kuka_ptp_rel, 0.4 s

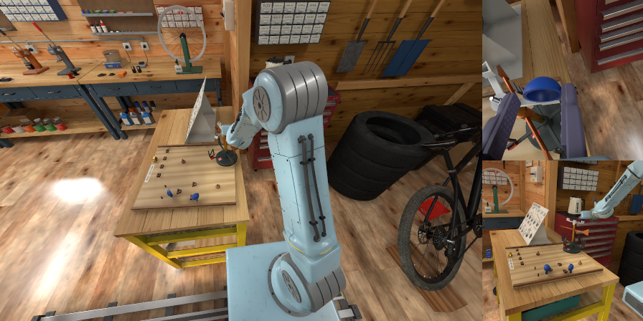R joints -19 27 -2 118 -150 37 -33, 648 110 249, 89 -10 -45, -11 -99 0, 44. Torso joints 583. Base. Camera 19 176 709, 67 -8 -74, -11 -99 0

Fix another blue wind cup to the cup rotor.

PTP_REL {A1 -3.88, A2 -5.14, A3 0.17, A4 6.57, A5 3.59, A6 3.06, A7 -2.43}
GRIP(53.8)
